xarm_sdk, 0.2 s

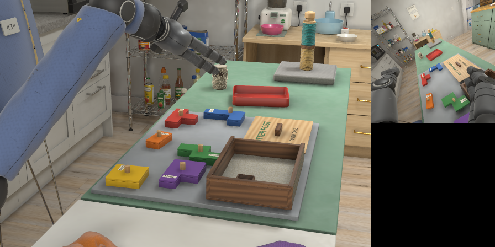R 650 -98 335, 23 90 -37, 81 -39 -44, 152, tips 0 -92 177, 15 90 178, -15 90 178. Camera 889 -1516 643, -16 93 -34, 98 17 0
arm.set_servo_cartesian([649.5, -98.4, 335.2, -130.6, -54.9, 20.7])
arm.set_gripper_position(850)
arm.move_thumb(0.0, -91.8, 176.7)
arm.move_index(15.2, 90.2, 178.2)
arm.move_middle(-15.2, 90.2, 178.2)

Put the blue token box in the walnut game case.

arm.set_servo_cartesian([648.9, -87.2, 326.1, -133.3, -52.0, 24.9])
arm.move_index(15.2, 90.1, 178.2)
arm.move_middle(-15.2, 90.1, 178.2)
